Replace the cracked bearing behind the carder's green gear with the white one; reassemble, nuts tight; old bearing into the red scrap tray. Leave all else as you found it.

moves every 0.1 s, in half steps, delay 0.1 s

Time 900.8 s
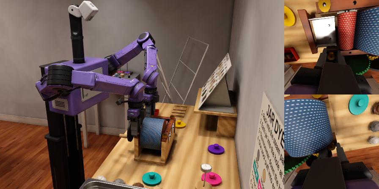C518 R492642521501600500478500402032e424562477 L510642573500600500454500411032e505550648

R500502492500382500500 L501498506500384500500e468460480
R499500494500424500500 L501498504500426500500
R500500498500466500468 L501500504500466500468
L501500502
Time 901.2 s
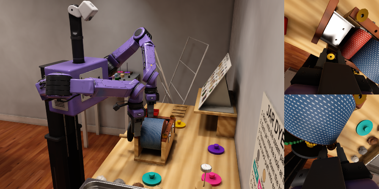C518 R491642520500600500539500408032e423569474 L510642574500600500513500401032e500543645

R500500502
hold
R500500500500510500500 L500500500500504500500
R500500502500536500500 L500500500500514500500
R499500504500558500500 L500500500500524500500
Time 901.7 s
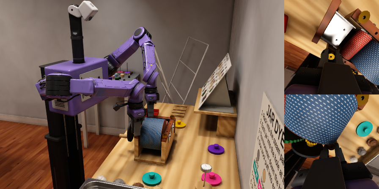C518 R491642520500600501540500408024e423569474 L510642574500600500514500401022e499542645

R501500504500566500500e502480509 L500500498500528500500
R499500504500554502500 L500500500500524500500
R500500502500532500500 L500500500500516500500
R500500500500514500500
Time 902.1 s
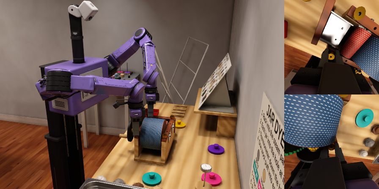C518 R491642521500600500507500400023e424566475 L510642574500600500503500400022e500543645

R500500500
hold
hold
hold
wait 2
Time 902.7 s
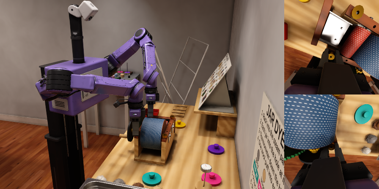C518 R491642521500600500500500400023e424565475 L510642574500600500500500400022e500544645

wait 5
R500500500500516500500 L500500500502514500500
R500500502500532500500 L500500500502524500500
R501500502500540500500 L500500500500530500500
R500500502500538500500e503492505 L500500500500528500500e510514509
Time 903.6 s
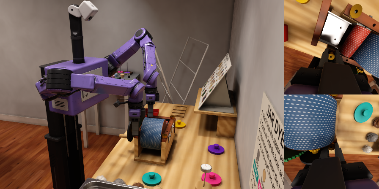C518 R491642521500600500493500400023e424564476 L510642574500600500495500400022e501544645

R500500502500528500500 L500500500500520500500
R500500500500490500500 L500500502500494500500
hold
hold
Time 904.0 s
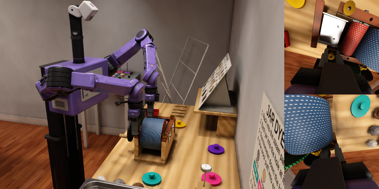C518 R491642521500600500480500402023e424563476 L510642573500600500485500401023e502545646

hold
hold
R500500500500498500500 L500500500500516500500
L500502500502530500500
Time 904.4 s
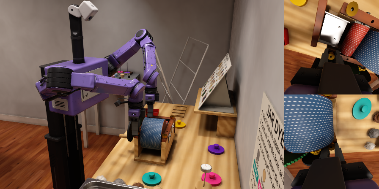C518 R491642521500600500486500401022e424563476 L510642574500600500490500401023e501545646

L500502498502540500500
R500500500500500500500 L500500500500500500500
hold
hold
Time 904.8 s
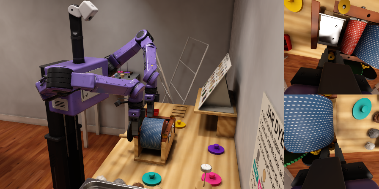C518 R491642521500600500486500401022e424563476 L510642573500600500477500403023e502546646

hold
hold
R500500500500500500510 L500500500500500500510
L500500500500500500509
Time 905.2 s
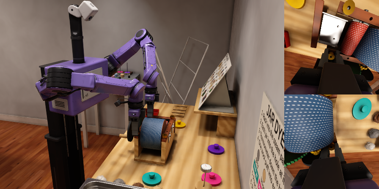C518 R491642521500600500486500401022e424563476 L510642573500600500484500401023e501545646

hold
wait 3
R498476500 L500480500
R495450495 L501460502e492492517
R478422474500498500500 L514454510502500500500
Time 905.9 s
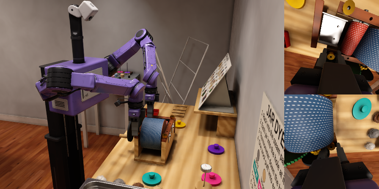C518 R491641521500600500486500401032e424563476 L510641573500600500484500401032e501545646

R455410450 L528464521504502499500
R434410426500494500500e398490464 L553494536513508497500
R423418411500494500500e386504462 L571522548522514495500
R424430409500494502500e391516467 L574546551526514494500
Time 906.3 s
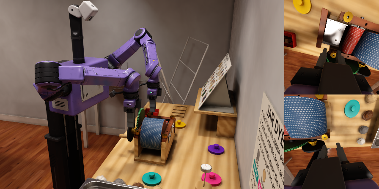C518 R483625512501600500488500401032e407559471 L516635578501600504481504402032e501545649

R430440415500494502500 L567554545522512495503
R444454435 L547552534514508495500
R460468455 L527542523507506498500
R477484476 L511524513
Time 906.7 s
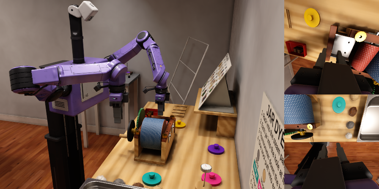C518 R473615499501600501491501400032e394562468 L527643584504599515475516405035e504548646

hold
L502502500
R500500500
hold
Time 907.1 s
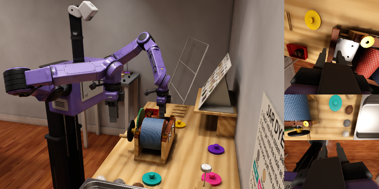C518 R470613496501600500491500400032e390563468 L528646586504599516474517405035e505549646

hold
hold
L500520502502498499500e508510494
L499538504e513518489
L501548506e515522487
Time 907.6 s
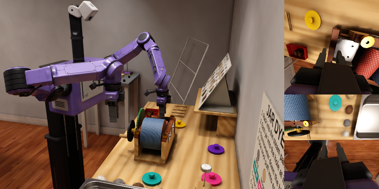C518 R470613496500600500491500400032e390562468 L528647586505598517474517405035e505550646

L501544506e513520491
L501528506
hold
L500502502500500500500
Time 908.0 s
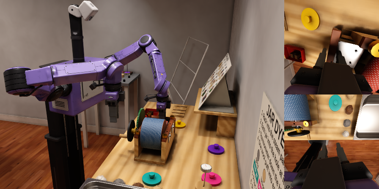C518 R470613496500600500491500400032e390562468 L528655587505598518475518405035e507553644

hold
L500500500502500500465
hold
L500500500500500500500
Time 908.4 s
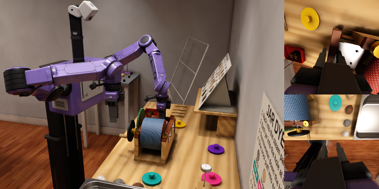C518 R470613496500600500491500400032e390562468 L528655587505598518475519405030e507553644

hold
hold
hold
L501472504
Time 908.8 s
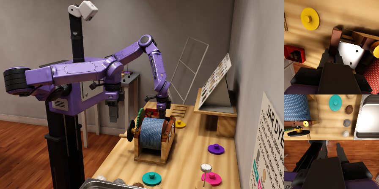C518 R470613496500600500491500400032e390562468 L528655587505598518475519405021e507553644

L501440511
L502398509498500500500e471458542
L500370502496500501500e465454543
L494358476493500502500e463454524
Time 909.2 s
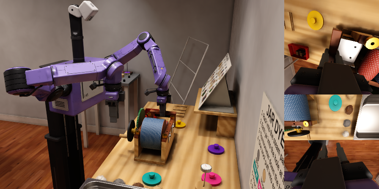C518 R470613496500600500491500400032e390562468 L529644588505598517475518405021e504549648

L487362445493502502500e464456495
L477380410491502504500e473466460
L471402384489502503500e478476437
L465428366486500505500e485488418
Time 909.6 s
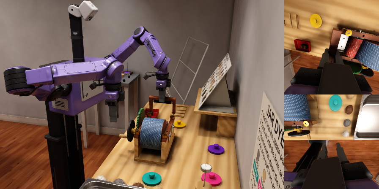C518 R470613496500600500491500400032e391562468 L526620578503599512474512404021e498541649

L461450357485500502500e489500404
L460470352487500503500e489510394
L459490350489502503500e487522386
L461514358491500502500e487534388
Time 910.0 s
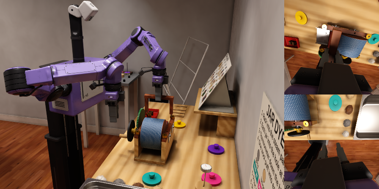C518 R470613496500600500491500400032e390562468 L519612553501600505473505404021e496541632

L467534376494500501500
L475544416
L487544453496500499500
L496530483
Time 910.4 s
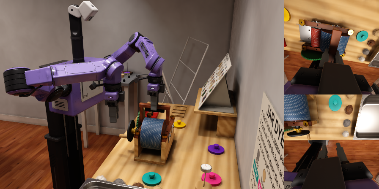C518 R470613496500600500491500400032e391562468 L513617533500600502473502404021e493547614

L500516498
hold
hold
hold
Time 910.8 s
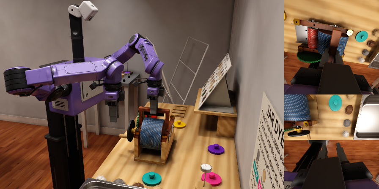C518 R470613496500600500491500400032e390562468 L513620532500600501473501404021e493549612

hold
hold
hold
hold
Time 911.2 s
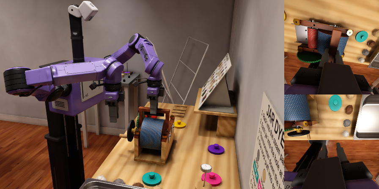C518 R470613496500600500491500400032e390562468 L513620532501600501473501404021e493548612

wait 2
L502502500
L502506500
L502510500
L500512500
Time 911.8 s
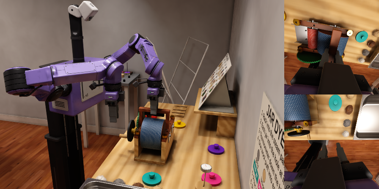C518 R470613496500600500491500400032e390562468 L513621532501600501473501404021e493549612

L500512500
L500510500
L500508500
L500504500500498500500
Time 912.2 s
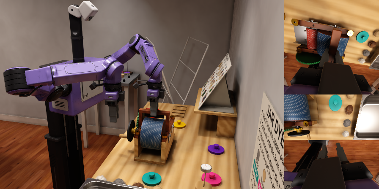C518 R470613496500600500491500400032e390562468 L513622532500600501473501404021e494549611

hold
hold
hold
L500506500
L500510500
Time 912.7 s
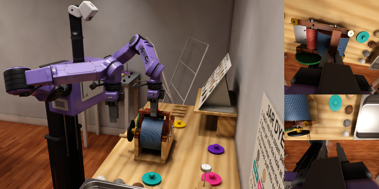C518 R470613496500600500491500400032e390562468 L513623532500600501474501403021e494550611

L500510502
L501506502
hold
hold
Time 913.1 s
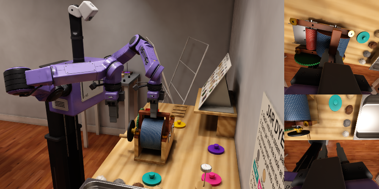C518 R470613496500600500491500400032e390562468 L513625532500600501474501403021e494550611

hold
L500500500500500500517
hold
hold
hold
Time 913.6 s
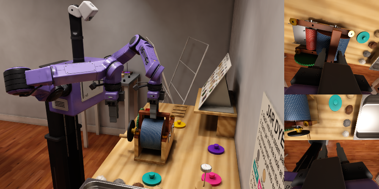C518 R470613496500600500491500400032e390562468 L513625532500600501474501403038e494550611

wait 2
L500476500
L500450502e494486507
L496420507e490474516
L486410521500500500503e487464528
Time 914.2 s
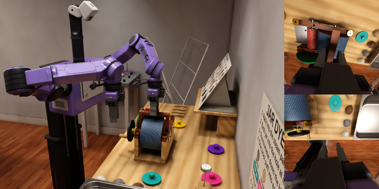C518 R470613496500600500491500400032e390562468 L513620532500600501474501403038e493549611

L471418552e486448558
L453438583500502500509e486438589
L442462609e486438614
L435480622500502502511e486448624
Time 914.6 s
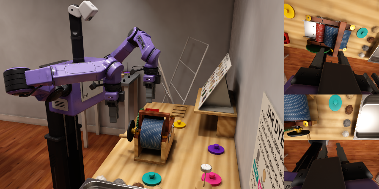C518 R470613496500600500491500400032e390562468 L508606542500600500474501404048e491541621

L436494618500500502500e485462620
L443498605e484474605
L456500580e484486581
L470500556e489492555
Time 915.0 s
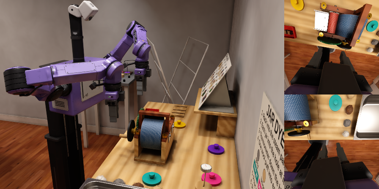C518 R470613496500600500491500400032e390562468 L498604562500600499473499404059e489533642

L482500531
hold
hold
hold
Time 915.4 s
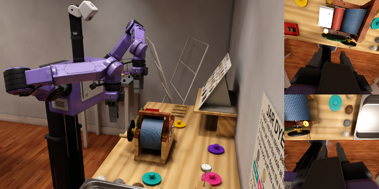C518 R470613496500600500491500400032e390562468 L495604567500600500473500404059e487532649

hold
hold
hold
hold
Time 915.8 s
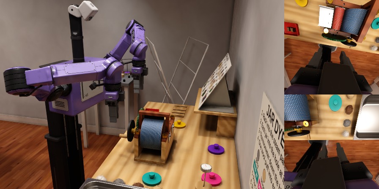C518 R470613496500600500491500400032e390562468 L495604567500600500473500404059e487532649

hold
hold
hold
hold
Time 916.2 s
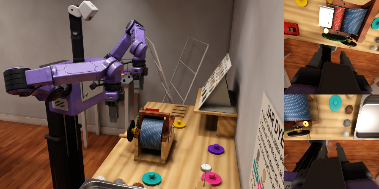C518 R470613496500600500491500400032e390562468 L495604567500600500473500404059e487532649

done
